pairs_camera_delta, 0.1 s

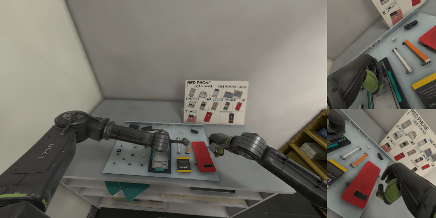R 242 203 536, -1 79 62, -7 -61 79, 5, tips 17 33 106, 18 61 108, 6 44 75, -10 40 66, -21 39 60. L 8 210 611, 1 78 62, -3 62 -78, 0, tips 17 -40 103, 20 -51 104, 6 -43 64, -10 -41 57, -21 -41 52. Base. Camera 559, 0 -79 -61

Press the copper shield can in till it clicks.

R: position x=+1 y=-1 z=+3 rotation rx=-0.2 ry=+0.0 rz=+0.1 grip=+1 thumb thumb_x=+0 thumb_y=+0 thumb_z=+0 index index_x=+0 index_y=+0 index_z=+0 middle middle_x=+0 middle_y=+0 middle_z=+0 little little_x=+0 little_y=+0 little_z=+0 | L: position x=+0 y=+0 z=-2 rotation rx=-0.8 ry=-0.4 rz=+0.7 thumb thumb_x=+2 thumb_y=-12 thumb_z=-4 index index_x=+1 index_y=+9 index_z=-4 middle middle_x=+0 middle_y=-1 middle_z=+1 ring ring_x=+0 ring_y=+0 ring_z=+0 little little_x=+0 little_y=+0 little_z=+0 | base forward=+0 left=+0 turn_left=+0.0
